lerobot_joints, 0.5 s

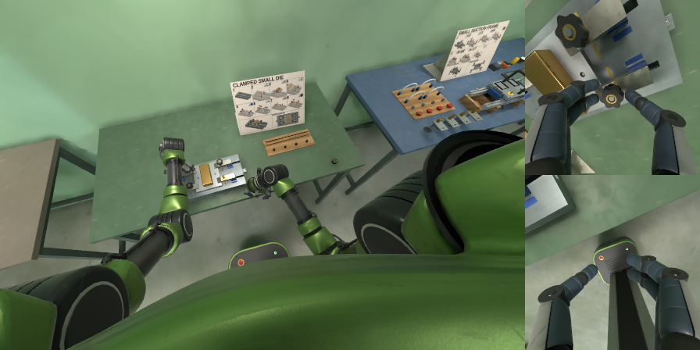R joints -16 -13 108 35 -75 118, 388 -70 111, 0 0 -100, -26 -97 0, 41, tips 0 -30 146, 12 28 146, -12 29 147. L joints 0 22 65 -28 -71 -117, 618 252 94, -7 -13 -99, 53 83 -15, 36, tips 0 26 145, 12 -26 146, -12 -26 146. Torso joints 833. Base. Camera 93 -15 957, 42 -11 -90, -25 -97 0
{"right_j1.pos": -16.0, "right_j2.pos": -12.5, "right_j3.pos": 107.9, "right_j4.pos": 34.7, "right_j5.pos": -75.3, "right_j6.pos": 118.0, "right_grip.pos": 33, "right_thumb_x.pos": 0.0, "right_thumb_y.pos": -29.7, "right_thumb_z.pos": 145.8, "right_index_x.pos": 11.5, "right_index_y.pos": 28.3, "right_index_z.pos": 146.5, "right_middle_x.pos": -11.5, "right_middle_y.pos": 28.5, "right_middle_z.pos": 146.6, "left_j1.pos": 0.0, "left_j2.pos": 21.8, "left_j3.pos": 65.3, "left_j4.pos": -27.8, "left_j5.pos": -70.7, "left_j6.pos": -117.0, "left_grip.pos": 28, "left_thumb_x.pos": 0.0, "left_thumb_y.pos": 26.5, "left_thumb_z.pos": 144.8, "left_index_x.pos": 11.5, "left_index_y.pos": -26.5, "left_index_z.pos": 146.4, "left_middle_x.pos": -11.5, "left_middle_y.pos": -26.2, "left_middle_z.pos": 146.5, "t1.pos": 832.9, "forward.pos": 0.0, "left.pos": 0.0, "turn_left.pos": 0.0}

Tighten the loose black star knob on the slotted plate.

{"right_j1.pos": -16.0, "right_j2.pos": -12.6, "right_j3.pos": 108.0, "right_j4.pos": 34.7, "right_j5.pos": -75.2, "right_j6.pos": 118.0, "right_grip.pos": 33, "right_thumb_x.pos": 0.0, "right_thumb_y.pos": -29.6, "right_thumb_z.pos": 145.9, "right_index_x.pos": 11.5, "right_index_y.pos": 28.1, "right_index_z.pos": 146.5, "right_middle_x.pos": -11.5, "right_middle_y.pos": 28.1, "right_middle_z.pos": 146.5, "left_j1.pos": -0.2, "left_j2.pos": 30.9, "left_j3.pos": 51.0, "left_j4.pos": -25.1, "left_j5.pos": -101.7, "left_j6.pos": -52.9, "left_grip.pos": 29, "left_thumb_x.pos": 0.0, "left_thumb_y.pos": 27.7, "left_thumb_z.pos": 145.8, "left_index_x.pos": 11.5, "left_index_y.pos": -26.3, "left_index_z.pos": 146.4, "left_middle_x.pos": -11.5, "left_middle_y.pos": -26.8, "left_middle_z.pos": 146.5, "t1.pos": 832.9, "forward.pos": 0.0, "left.pos": 0.0, "turn_left.pos": 0.0}
